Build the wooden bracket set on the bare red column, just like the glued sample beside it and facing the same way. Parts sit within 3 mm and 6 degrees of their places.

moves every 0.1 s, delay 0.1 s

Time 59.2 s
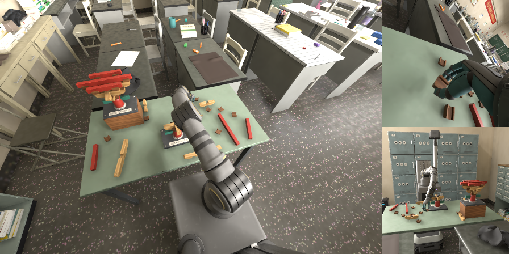C555 R498674420500600500551500586028t514519605i519560605m504560605e497593326 E483555

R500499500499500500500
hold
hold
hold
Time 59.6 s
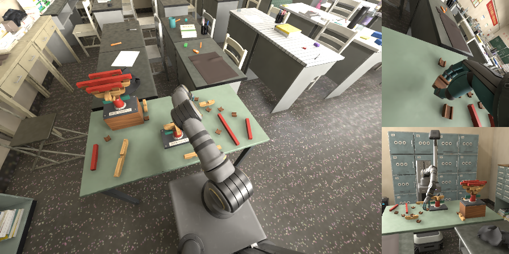C555 R498673420500600500549500587028t514519605i519560605m504560605e497592326 E483555

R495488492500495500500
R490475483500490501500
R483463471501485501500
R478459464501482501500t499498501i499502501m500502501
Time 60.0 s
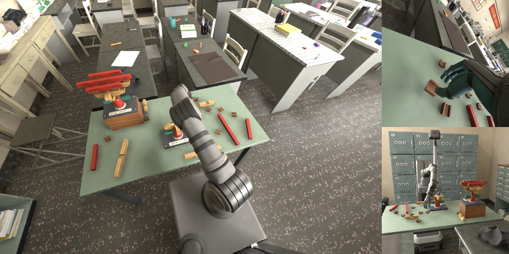C555 R496669416500600500544501590018t514526604i518556605m504557604e497588323 E483555

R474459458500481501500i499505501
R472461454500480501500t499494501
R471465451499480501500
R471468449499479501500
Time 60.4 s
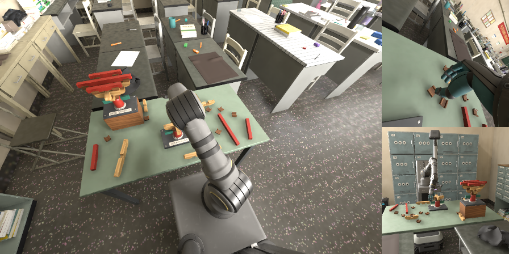C555 R487655402498600501523500597025t513522605i517560606m504559605e497570312 E483555

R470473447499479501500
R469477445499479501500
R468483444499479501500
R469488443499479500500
